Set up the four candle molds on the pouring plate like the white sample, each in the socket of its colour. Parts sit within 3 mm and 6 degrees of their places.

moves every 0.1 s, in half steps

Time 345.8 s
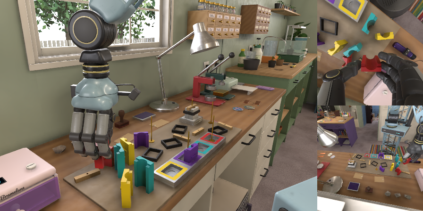C519 R459570380500600498480498402048t500466676i530530678m500537679r470530678e546423363

R570428543497578501500
R576446548498584499500
R572466547498584499500
R573486546500584500500
R575496547500584500500
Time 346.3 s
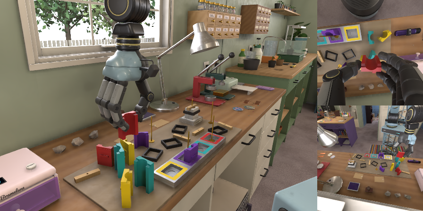C519 R476557392497600498421497438048t500466676i530530678m500537679r470530678e559413353

R575500547498584499500
R574500548500584500500
R575502547501584498500
R576500545501582498500
R573500546500582500500
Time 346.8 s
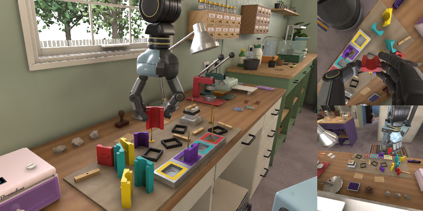C519 R495557404497600500400497507048t500466676i530530678m500537679r470530678e564410348

R575500547500584500500
R575500547500584500500
R573502546500584500500
R575502547500584500500
R575500547500584500500
